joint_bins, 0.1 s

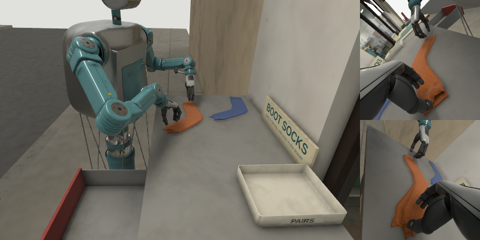R joints 61 35 -91 128 30 -56 38, 325 -1 853, 3 6 -100, 46 88 7, 40, tips 15 19 124, 21 74 125, 4 74 125. L joints -17 43 21 121 81 -77 -55, 323 326 852, 4 -7 -100, -48 88 -8, 40, tips 15 -19 124, 21 -74 126, 4 -74 125. Torso joints 309. Base. Camera 688 -946 1401, -28 84 -47, 94 33 2

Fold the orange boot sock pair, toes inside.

127 128 128 128 127 129 128 108 128 128 128 128 128 128 128 128 128 128 128 128 127 128 128 127 106 128 128 128 128 128 128 128 128 128 128 128 128 128
